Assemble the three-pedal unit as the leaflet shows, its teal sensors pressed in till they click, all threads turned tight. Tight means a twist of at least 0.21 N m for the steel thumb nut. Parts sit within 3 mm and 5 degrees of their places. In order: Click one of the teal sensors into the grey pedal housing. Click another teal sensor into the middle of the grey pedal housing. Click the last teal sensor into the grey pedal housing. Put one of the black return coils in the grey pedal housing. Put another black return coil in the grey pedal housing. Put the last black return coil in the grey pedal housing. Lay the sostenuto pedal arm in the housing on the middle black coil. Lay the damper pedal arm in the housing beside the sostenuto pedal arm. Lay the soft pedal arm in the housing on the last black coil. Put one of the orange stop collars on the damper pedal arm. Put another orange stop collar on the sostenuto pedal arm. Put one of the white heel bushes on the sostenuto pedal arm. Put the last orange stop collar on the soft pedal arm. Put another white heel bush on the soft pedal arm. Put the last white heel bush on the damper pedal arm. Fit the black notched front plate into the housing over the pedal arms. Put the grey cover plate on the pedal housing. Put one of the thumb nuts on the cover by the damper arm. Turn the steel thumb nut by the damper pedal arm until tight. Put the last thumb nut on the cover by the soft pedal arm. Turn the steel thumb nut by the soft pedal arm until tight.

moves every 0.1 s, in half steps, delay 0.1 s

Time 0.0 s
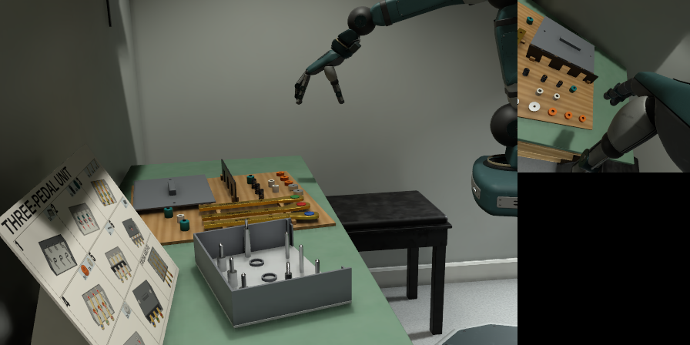C516 R541563648500600500404500527096t515488623i521606624m504606625e653496619

hold
R500496500
R500488500e500488500
R500474500e500474500
R500462500e500460500
R500452500e500456500
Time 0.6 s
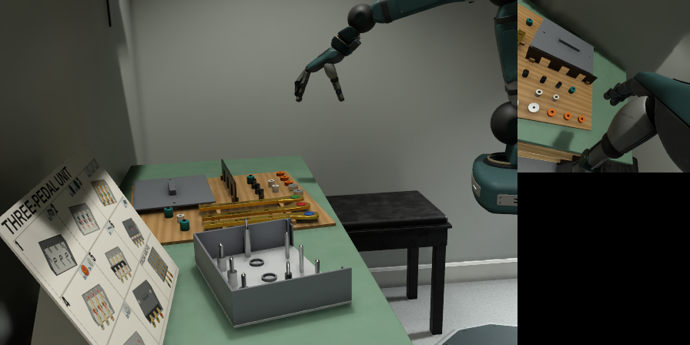C516 R541559648500600500404500527096t515488623i521606624m504606625e654491619

R500444500e502454500
R500448500e502456500
R500454500e500456500
R500458500e500456500
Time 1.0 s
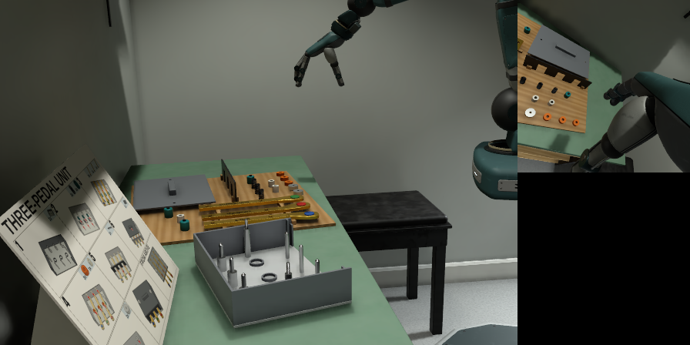C516 R541550648500600500404500527096t515488623i521606624m504606625e654484619

R500456500e500456500
R500456500e500456500
R500454500e500456500
R500458500e500456500
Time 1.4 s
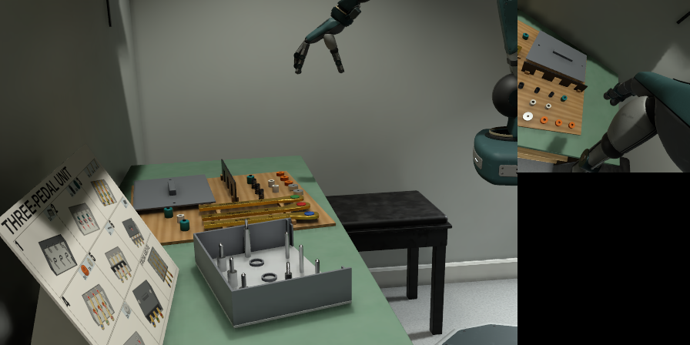C516 R541540647500600500404500527096t515488623i521606624m504606625e654473619

R500458500e500456500
R500458500e500456500
R500456500e500456500
R500456500e500456500
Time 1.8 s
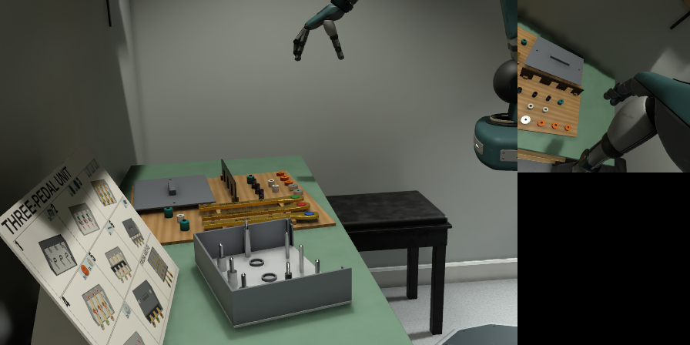C516 R541532647500600500404500527096t515488623i521606624m504606625e654466619

R500456500e500456500
R500460500e500456500
R500468500e498456500
R500480500e498468500
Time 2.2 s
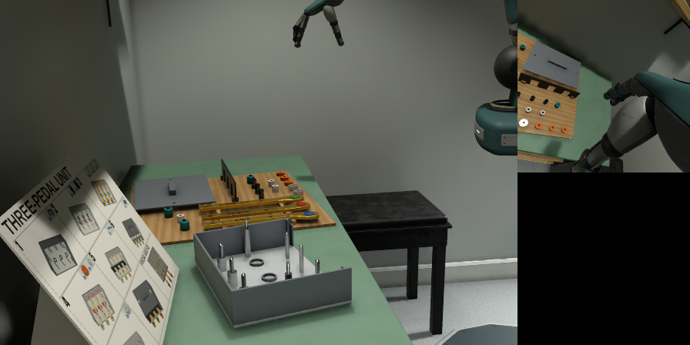C516 R541522647500600500404500527096t515488623i521606624m504606625e654455619

hold
hold
hold
hold
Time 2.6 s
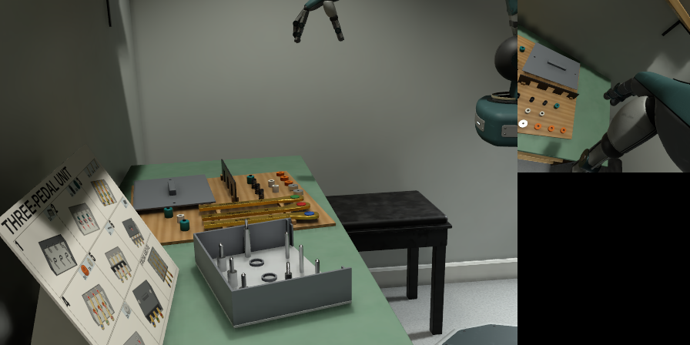C516 R541521647500600500404500527096t515488623i521606624m504606625e653453619

hold
hold
hold
Ri501500500m501500500
Ri502500500m502500500
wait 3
Ri501500500
hold
B502500501
B512500508
